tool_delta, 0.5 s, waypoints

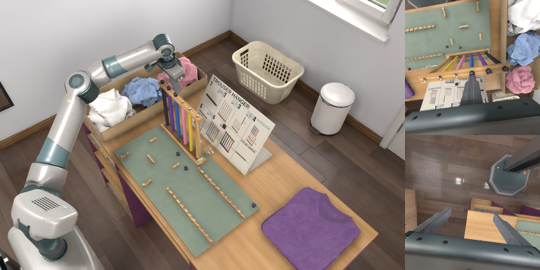R 118 1129 152, 0 100 0, -62 0 79, 128. L -109 1085 1127, 14 98 11, -62 0 79, 0. Base. Camera 1442, 0 78 63, 100 0 0

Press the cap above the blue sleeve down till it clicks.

R499500500500500500500 L501501513500501500500 B500500500
